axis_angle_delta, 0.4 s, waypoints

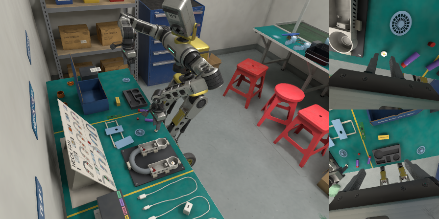R 403 28 263, 0 0 -100, 0 -100 0, 110. L 352 336 46, 0 0 -100, 0 -100 0, 32. Base. Camera 790 1175 983, -38 -66 -65, -90 44 8

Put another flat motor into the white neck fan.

right position: 0.0 0.0 0.0
left position: -0.1 0.1 -3.0; rotation: 0.47 0.84 -0.29 0.1
base: 0.0 0.0 0.0
